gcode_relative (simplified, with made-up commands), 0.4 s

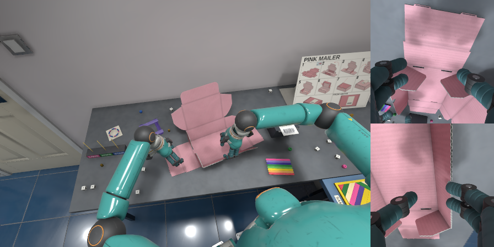R 432 -10 104, 9 14 -99, -100 5 -8, 37, tips 0 -28 146, 12 26 147, -12 26 146. L 498 205 102, 0 -38 -93, 99 10 -4, 65, tips 0 41 145, 12 -41 147, -12 -40 146. Base. Camera 147 251 848, 54 -16 -83, -36 -93 -5

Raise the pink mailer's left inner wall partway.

T1 G91 G1 X-29.9 Y7.0 Z-4.0 A1.1 B-2.2 C1.6 S35.4
T1 M100 (thumb) 0.0 -2.0 1.9
T1 M100 (index) 0.0 3.3 0.9
T1 M100 (middle) 0.0 2.3 1.4
T2 G91 G1 X9.3 Y80.8 Z9.3 A-11.1 B3.3 C7.4 S58.0
T2 M100 (thumb) 0.0 -3.4 0.3
T2 M100 (index) 0.0 3.6 0.0
T2 M100 (middle) 0.0 3.0 0.0
